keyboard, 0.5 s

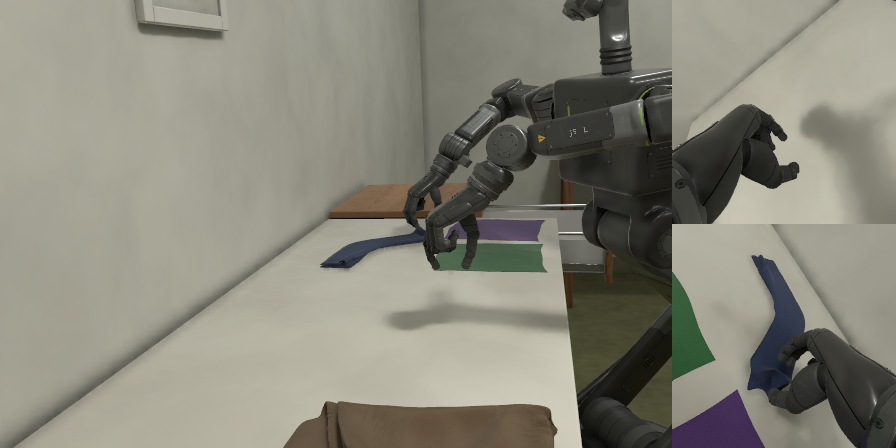R 220 400 1798, 0 100 0, -96 -1 -28, 40, tips 15 19 124, 24 74 126, 6 74 125, -10 40 66, -21 39 60. L 178 323 1114, 0 100 -1, 99 0 -16, 22, tips 16 -21 124, 15 -73 125, 6 -43 74, -10 -40 66, -21 -39 59. Base. Camera 1227, -1 21 98, 100 7 0

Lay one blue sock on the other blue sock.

R> f19 x1
